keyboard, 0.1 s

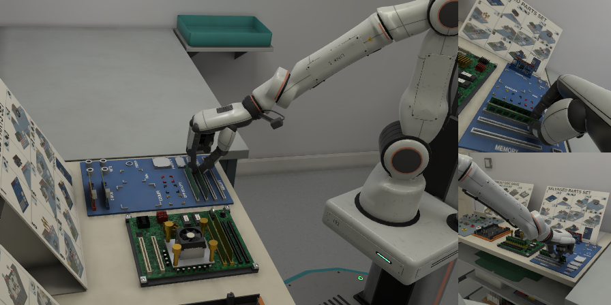R 5 756 1237, -22 97 -11, -97 -23 -6, 0, tips 19 60 175, 23 77 178, 9 64 89, -14 61 79, -31 59 72. Base. Camera 791, 5 49 87, 99 -11 0

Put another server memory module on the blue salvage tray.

-
